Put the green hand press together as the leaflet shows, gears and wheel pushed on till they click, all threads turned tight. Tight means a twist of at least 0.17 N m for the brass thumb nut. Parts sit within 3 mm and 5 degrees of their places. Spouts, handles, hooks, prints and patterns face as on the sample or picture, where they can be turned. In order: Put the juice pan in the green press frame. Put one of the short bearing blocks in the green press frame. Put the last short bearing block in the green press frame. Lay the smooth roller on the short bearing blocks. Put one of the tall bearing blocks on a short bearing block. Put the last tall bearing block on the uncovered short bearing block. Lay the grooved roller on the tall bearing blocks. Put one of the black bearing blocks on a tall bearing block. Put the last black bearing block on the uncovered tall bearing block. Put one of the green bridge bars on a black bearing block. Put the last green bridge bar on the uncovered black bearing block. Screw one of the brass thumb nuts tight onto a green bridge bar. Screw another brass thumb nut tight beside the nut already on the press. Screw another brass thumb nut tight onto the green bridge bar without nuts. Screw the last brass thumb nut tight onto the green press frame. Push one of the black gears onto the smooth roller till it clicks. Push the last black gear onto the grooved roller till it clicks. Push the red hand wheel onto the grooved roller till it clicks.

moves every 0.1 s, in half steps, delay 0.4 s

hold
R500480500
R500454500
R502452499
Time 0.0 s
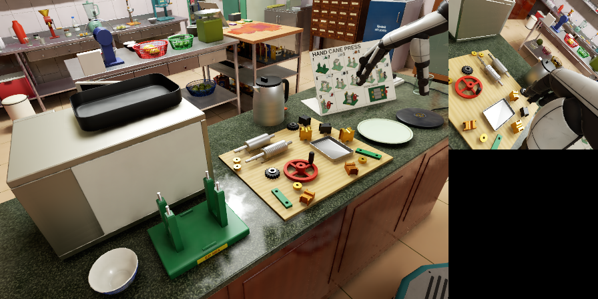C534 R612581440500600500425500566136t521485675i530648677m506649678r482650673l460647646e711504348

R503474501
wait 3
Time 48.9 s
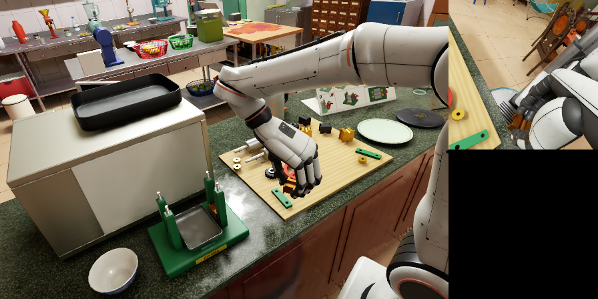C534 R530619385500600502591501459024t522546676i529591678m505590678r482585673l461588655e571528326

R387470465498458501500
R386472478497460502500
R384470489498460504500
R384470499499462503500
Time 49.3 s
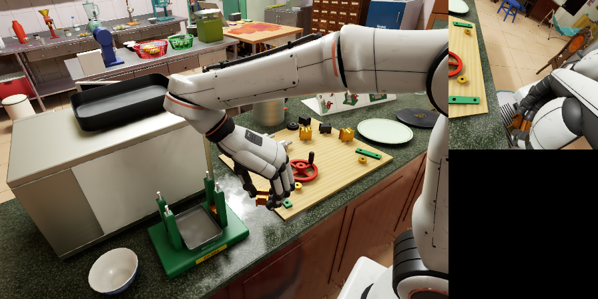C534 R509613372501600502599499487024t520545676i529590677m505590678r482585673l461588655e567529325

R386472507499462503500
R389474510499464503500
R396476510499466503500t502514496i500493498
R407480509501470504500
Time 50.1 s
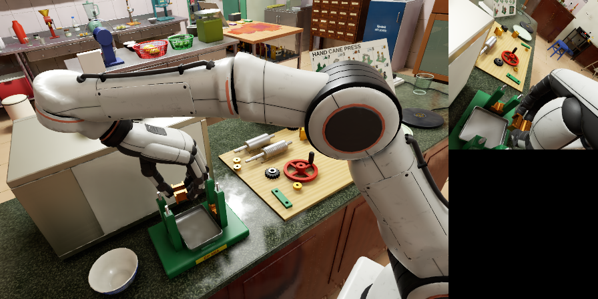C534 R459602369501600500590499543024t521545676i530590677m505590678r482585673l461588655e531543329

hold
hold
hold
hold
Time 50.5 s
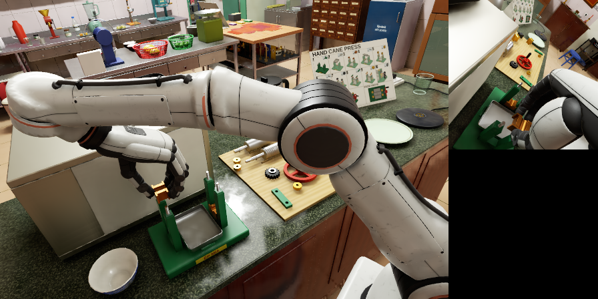C534 R451603370500600500586500550024t521545676i530590677m505590678r482585673l461588655e526546329

hold
hold
R506496501
hold
hold
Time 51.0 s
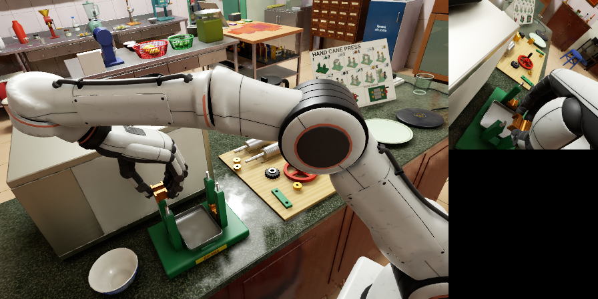C534 R451603370499600500586500550024t521545676i530590677m505590678r482585673l461588655e526546329

hold
R502508499500498500500
R502518499500496500500
R503530498500494500500
R503540498
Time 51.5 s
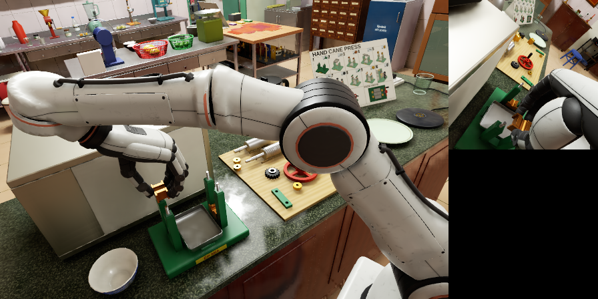C534 R451602370499600500586500550024t521545676i530590677m505590678r482585673l461588655e527546329

R503550498
R503560501
R503568501
R504576499
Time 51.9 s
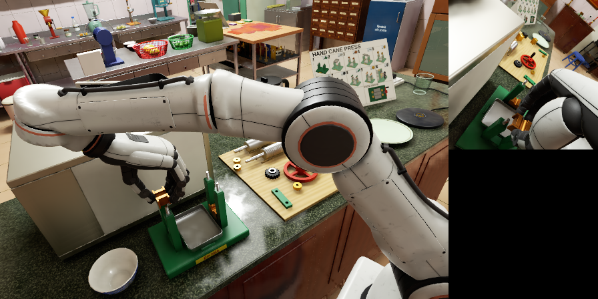C534 R451608370500600500585500553024t521545676i530590677m505590678r482585673l461588655e527545328

R504574499t501514497i499492498m501494498r501499499
R504566499
R503550501
R503532501
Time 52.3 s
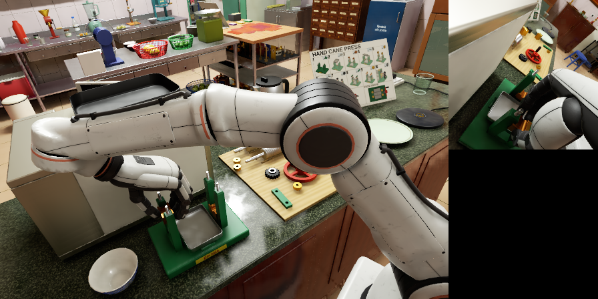C534 R451623370500600500585500553024t521545676i530591677m505590678r482586673l461588655e527546328

R503516501
R504508499
R503502501
hold
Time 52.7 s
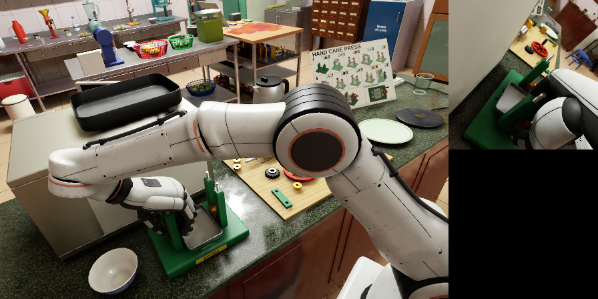C534 R451636370500600500585500553024t521545677i529591678m506590678r483585672l461588655e525547329

hold
Rt501507498i500496499m500497499
Rt500499500i500499500m500499500
Ri500501500m500501500r500501500l500501500
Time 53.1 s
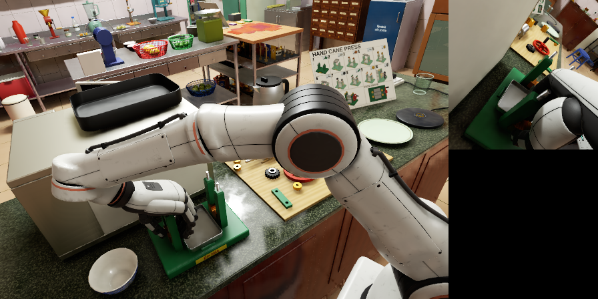C534 R451638370500600500585500553024t521545677i529591678m506590678r483585672l461588655e524547329

Rt500499500i500502500m500502500r500502500l500502500
Rt500499500i500503500m500503500r500503500l500503500
Rt500498500i500503500m500503500r500503500l500503500
Rt500492500i500506500m500505500r500510500l500510500
Rt500493500i500503500
hold
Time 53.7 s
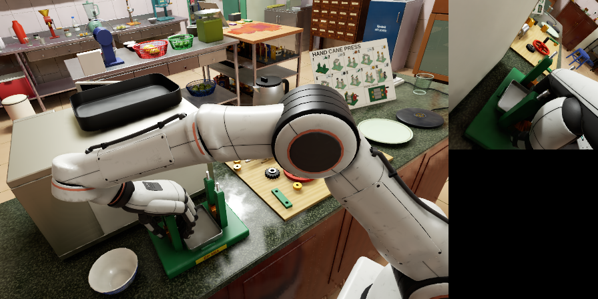C534 R451638370500600500585500553028t521543677i529592678m506591678r483586672l461589655e524548329

Rl500502500
Rt501500500r500501500
hold
hold
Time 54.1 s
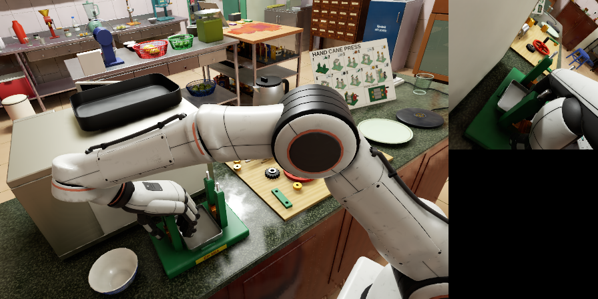C534 R451638370500600500585500553039t521537677i529598678m506597678r483596672l461599655e524548329

R503484501
R503464501
R503432501
R502408499
R502394499
R504392499
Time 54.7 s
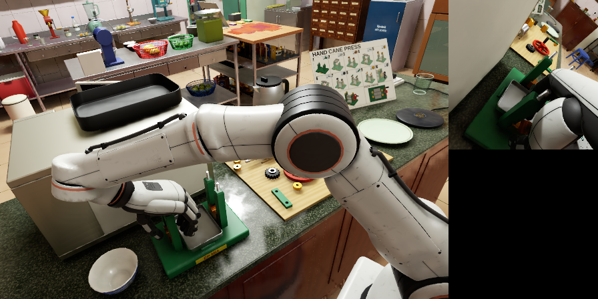C534 R451636370500600500585500553041t521536677i529597678m506597678r483598672l461600655e525547329

R517400493
R538414484
R565444471
R590474461
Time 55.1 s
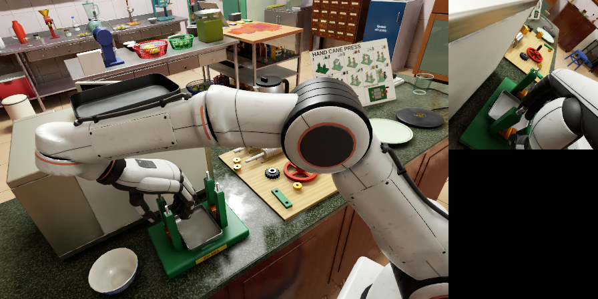C534 R451620370499600500585501553041t521536677i529597678m506597678r483598672l461600655e527545328

R604490457
R604496457
R593500459
R582500464
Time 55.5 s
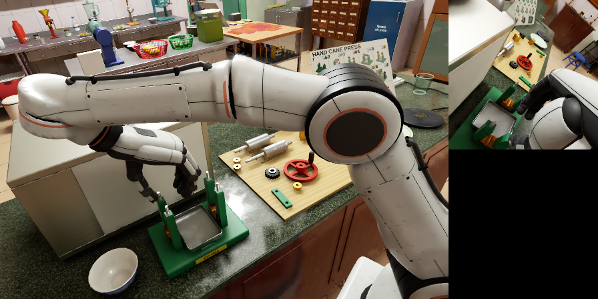C534 R461601365499600500585501553040t522536677i529597678m506597678r483598672l461600655e541537325

R560500474
R536500485
R517502496
hold
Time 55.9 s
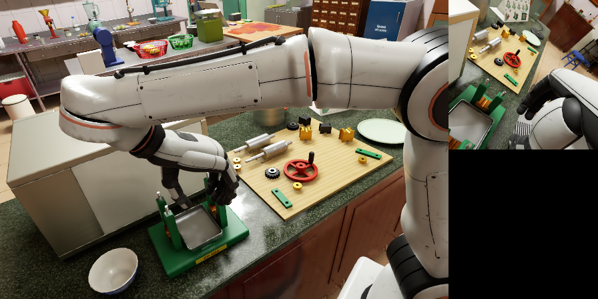C534 R479601357498600501584501554040t522536677i529597678m506597678r483598672l461600655e557531321

R503500501
hold
R503500501
R503510501e498510501
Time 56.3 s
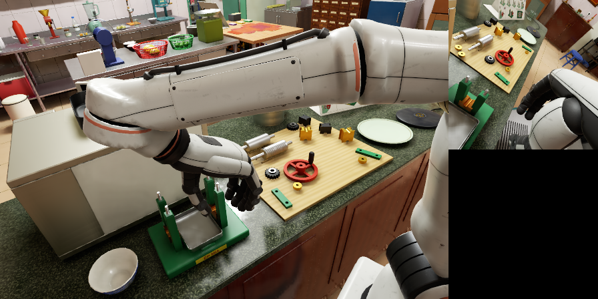C534 R487601353499600500585501553040t522536677i529597678m506597678r483598672l461600655e565529320

R503526501e498528501
R501540502e498540501
R501546502e498542501
R503544501e500540500
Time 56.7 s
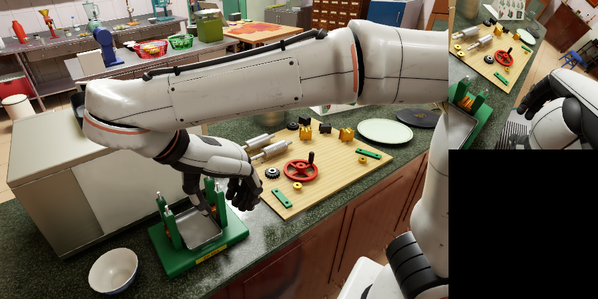C534 R488601353499600500585500553040t522536677i529597678m506597678r483598672l461600655e565529320

R503534501e500540500
R503516501e500528500
hold
hold
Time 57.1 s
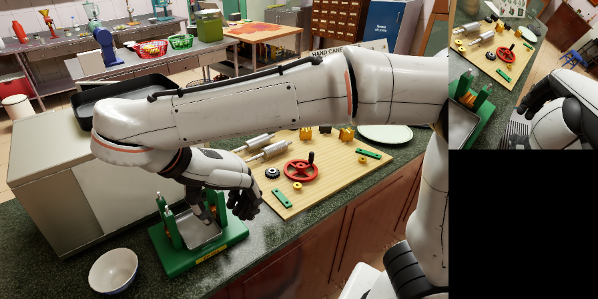C534 R488609353500600500585500553040t522536677i529597678m506597678r483598672l461600655e565536320

hold
hold
R500482500t500498500i501502500m500502500r500502500l500502500
R501462504500498500500t500494500i501506500m500506500r500506500l500506500
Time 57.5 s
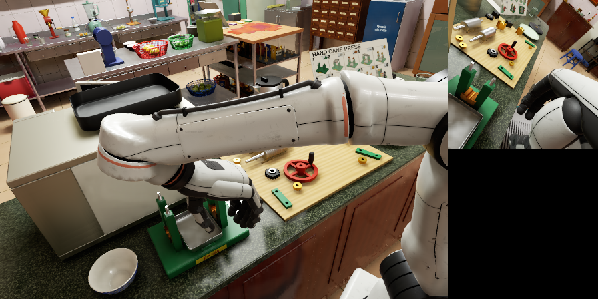C534 R488613353500600500585500553040t522536677i529597678m506597678r483598672l461600655e565542320

R508438526500490500500l500506500
R515430555499482498500
R521450589497470499500
R525480613497460499500
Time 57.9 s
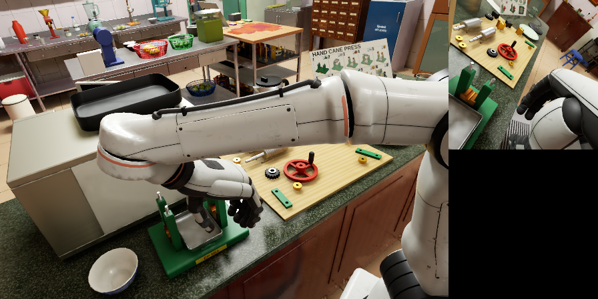C534 R488612353500600500585500553041t522535677i530598678m506598678r483598672l461601655e565542320

R529504622499458498500
R531514621500458500500
R530520620501458502500
R529522622501458502500
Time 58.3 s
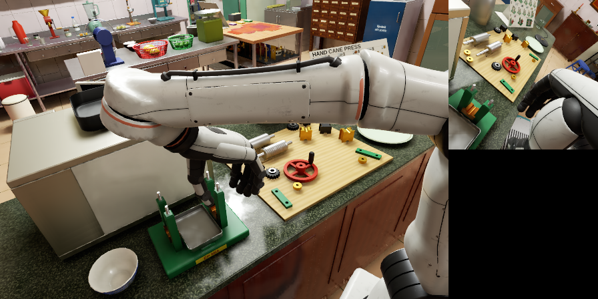C534 R490600364500600499577501564052t521530677i530603678m506603678r483604672l461607655e569541320

R528524621503458501500
R529524622503456501500
R530524620501456502500
R530524620501458502500
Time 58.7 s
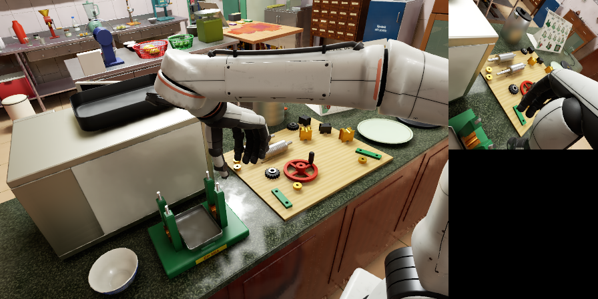C534 R496602390502600496552503585052t521530677i530603678m506603678r483604672l461607655e576541320

R529526625504458502500
R528524624504458502500
R529524618504460502500
R529524618504460502500
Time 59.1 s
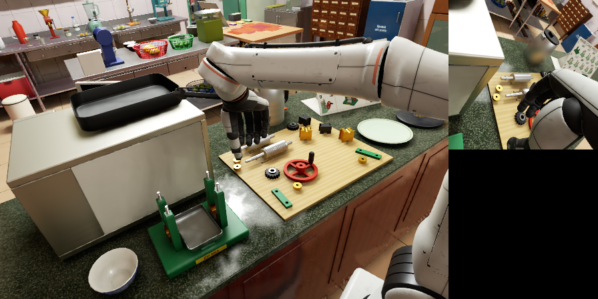C534 R502608416504600494522505597052t521530677i530603678m506603678r483604672l461607655e577540320

R528526614504462502500
R528530609501464502500
R524538604501464502500
R523548598501466502500
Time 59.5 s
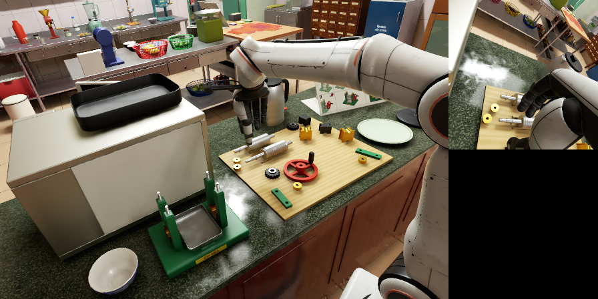C534 R508613442506600494490507599052t521530677i530603678m506603678r483604672l461607655e572541329

R519562579504474502500
R515570555504482502500
R508558526
R503538508
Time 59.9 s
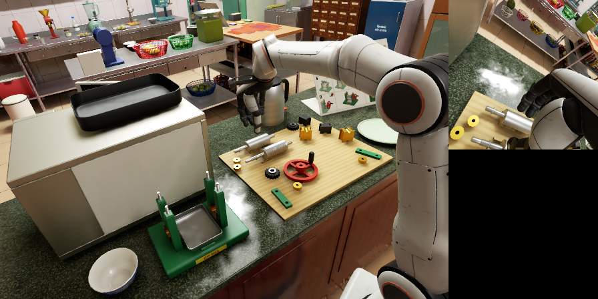C534 R514620465508599495462508592052t521530677i530603678m506603678r483604672l461607655e567546346

R502518499
hold
R501500497
R501498497500500500500
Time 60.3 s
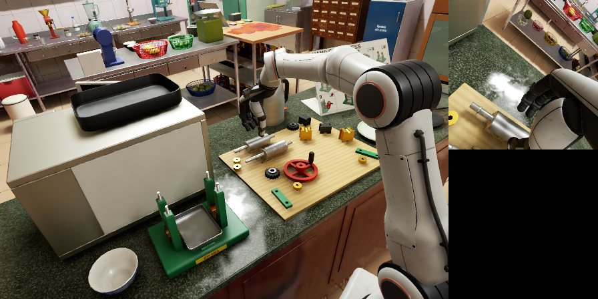C534 R517633478509600496449508585052t521530677i530603678m506603678r483604672l461607655e566551358

hold
hold
hold
hold
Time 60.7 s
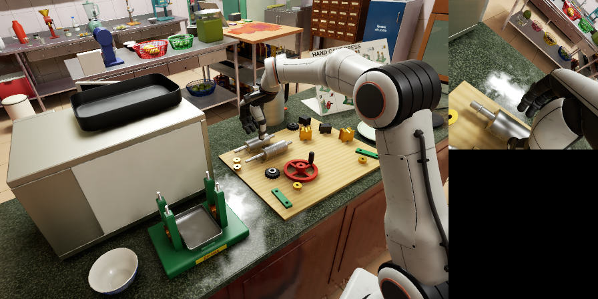C534 R517636478508600497449507586052t521530677i530603678m506603678r483604672l461607655e566551358

R501498497
R498498497
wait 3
R502510496
R504526495
R505538497
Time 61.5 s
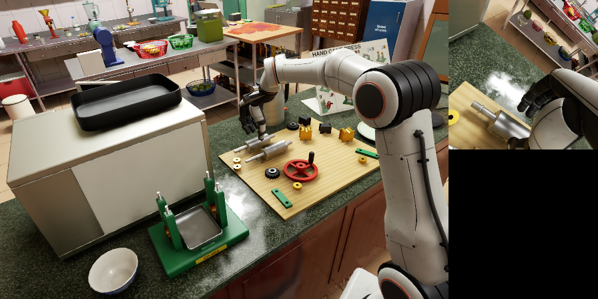C534 R517636478509600497449507586052t521530677i530603678m506603678r483604672l461607655e566551358

R503542498
R501538497
R502528496
R502512499501500502500
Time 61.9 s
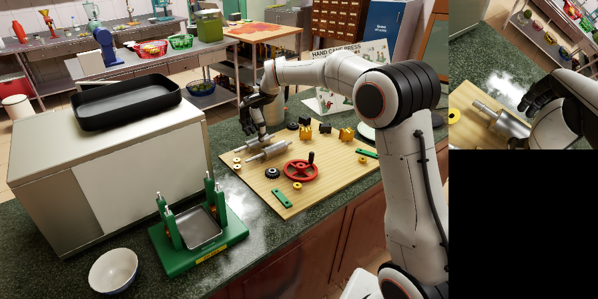C534 R517638478509600497449507586052t521530677i530603678m506603678r483604672l461607655e565551358

R502502499
hold
hold
Rt501512500i500501500m500490500r500490500l501508500
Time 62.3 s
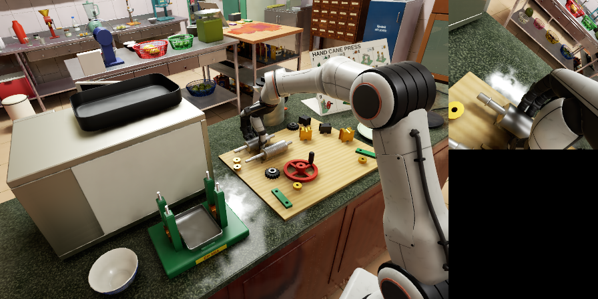C534 R517647477509600497449507586052t521530677i530603678m506603678r483604672l461607655e565552360

Rt501520500m499492502r498492502l504508499
Rt502522498i500493501m499492501r499492502l503515497
Rt502526496i501492501m499492501r499491501l499514497
Rt502531493m500492501r500490499l497514497
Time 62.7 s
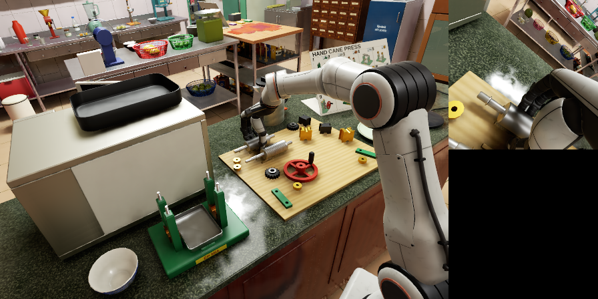C534 R517647478508600497449507586052t521530677i530603678m506603678r483604672l461607655e565552360

Rt501531492m500492501r500488498l496513496
Rt500532492m501490499l496513496
Rl496513495
Rl496513494
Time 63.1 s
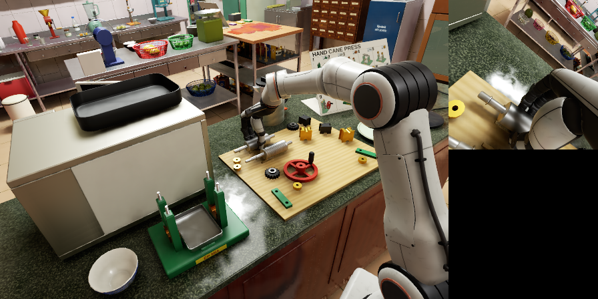C534 R517647477508600497449507585037t522539678i531598679m505597681r481597675l462623653e565552360

Rl497513494
Ri500497500l497512493
hold
R500502500
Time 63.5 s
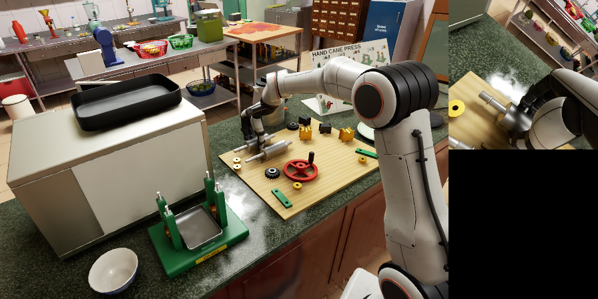C534 R517647477508600498448506585036t521540679i531598679m505596683r480596676l456642647e565552359

R500496500
R499486498497504499500
R498464494495516503500
R498444487494530506500
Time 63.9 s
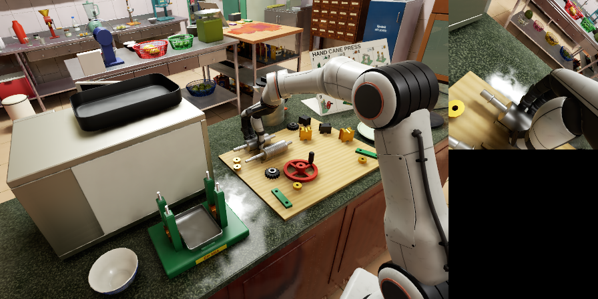C534 R517647477508600498448506585036t522540679i531599680m505596683r480596676l452655639e565552359

R500430478494538509500t497528492i500492499l496511491
R501424473492544510500t495527492m501488498
R501430473489546509500m501489498l497510491
R498440472489546509500m501489498l498507492
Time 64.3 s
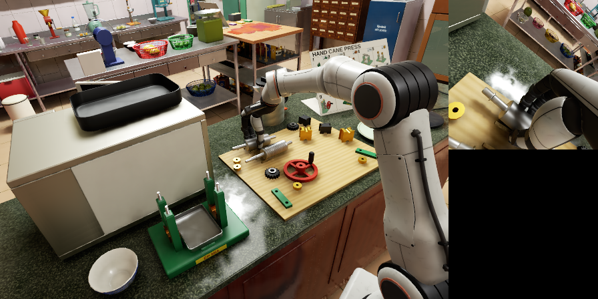C534 R517645477506600494452508588036t524543679i531602680m505598684r480596676l452656639e566551359

R497446471489546509500t495526492l498507492
R497446466491546508500t495526492m501488498r501491498l498505494
R493446461493546507500
R488448453492546506500
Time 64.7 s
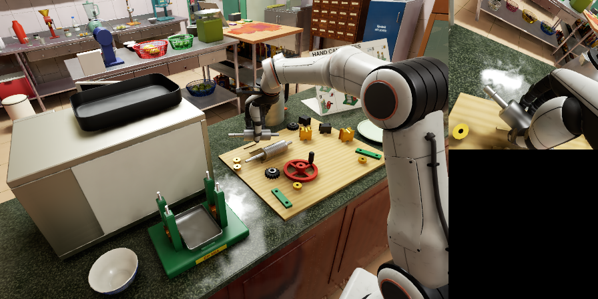C534 R517633471496599488481511598036t525544679i532603681m505598685r480595676l448667629e567548352

R483450446492546506500
R480452441491546504500
R474454433491546501500
R469454429493546500500
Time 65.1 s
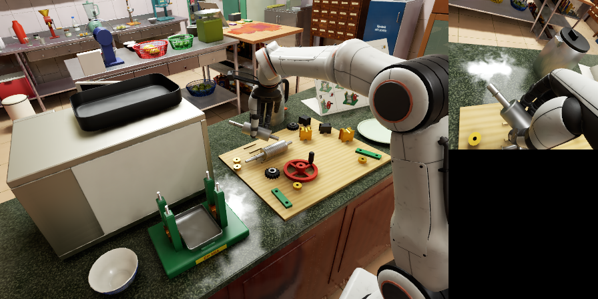C534 R515624464483597484515518597036t524544679i532604681m505599686r479595676l446675621e567546346

R465456422492546498500
R461458417492546498500
R456462414491546497500
R455464412491546497500
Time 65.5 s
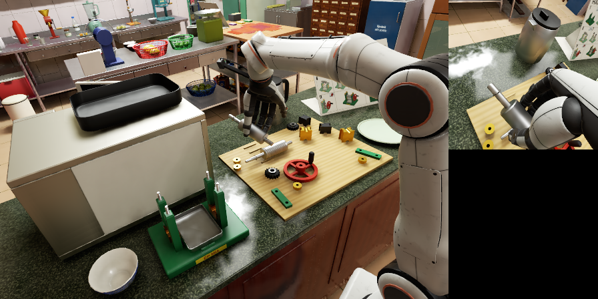C534 R510616452474596487547525584036t524544679i532604681m505599687r479595676l446675621e567544339

R456466414491548497500
R459470417491546497500
R459472421489544498500
R460476423490544499500
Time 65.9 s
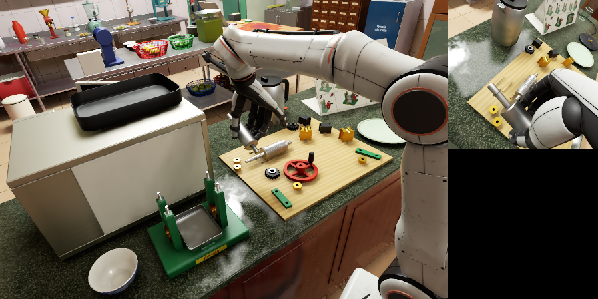C534 R502609435470595493574528561036t524544679i532604681m505599687r479595676l446675621e565543335

R461478425490548499500
R465482430493546500500
R465486434493546500500
R465488434491548501500
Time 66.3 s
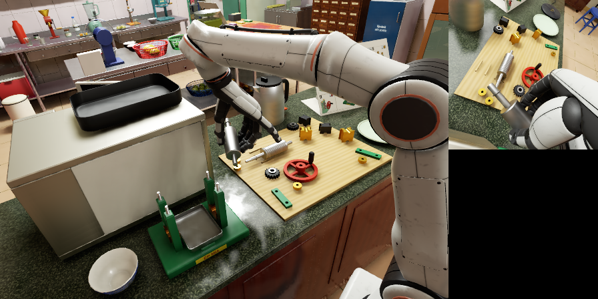C534 R492604418470596500591528529036t524544679i532604681m505599687r479595676l446675621e560544335

R466490439492548503500
R470490441492546503500
R470492441492546503500
R469492444492548503500
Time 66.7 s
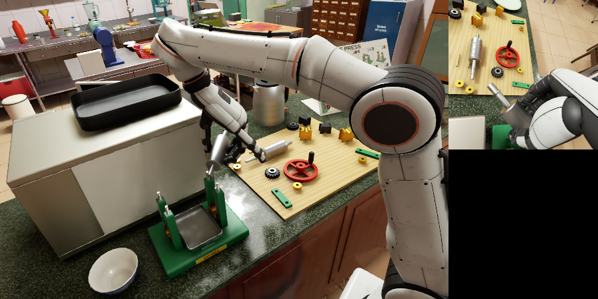C534 R484602403472596507596529494036t524544679i532604681m505599687r479595676l446675621e554546336

R469492446491548501500
R468492452491546501500
R469494461491542501500
R475496473492536498500
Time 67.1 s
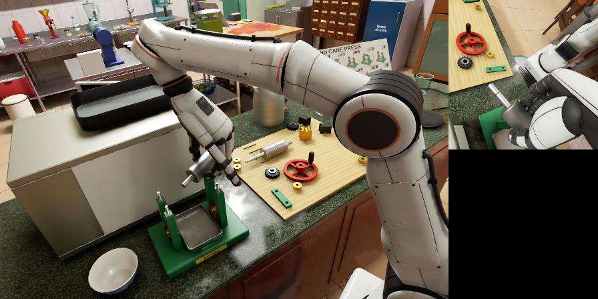C534 R477601391474596514586529459036t524544679i532604681m505599687r479595676l446675621e549548337

R484498484493524500500
R492502491494514502500
R499498496
hold
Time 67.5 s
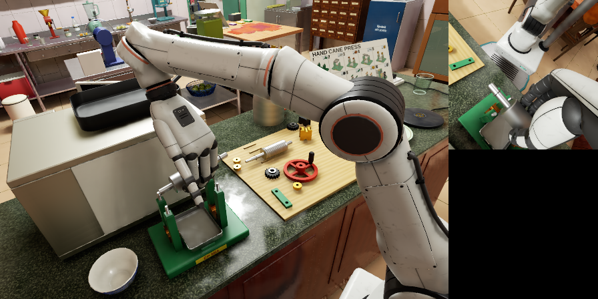C534 R469602381480596518567527430036t524544679i532604681m505599687r479595676l446675621e544550339

hold
hold
hold
hold
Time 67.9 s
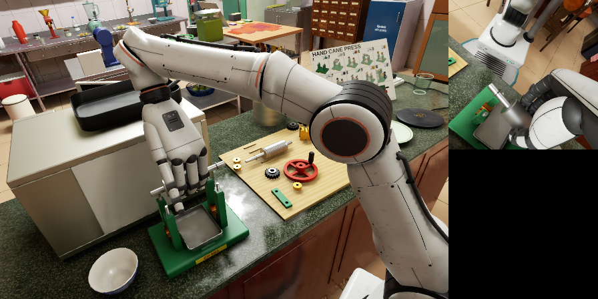C534 R467603379484597517557523421036t524544679i532604681m505599687r479595676l446675621e542552340

R506494498
hold
hold
hold
R510490501495488511500
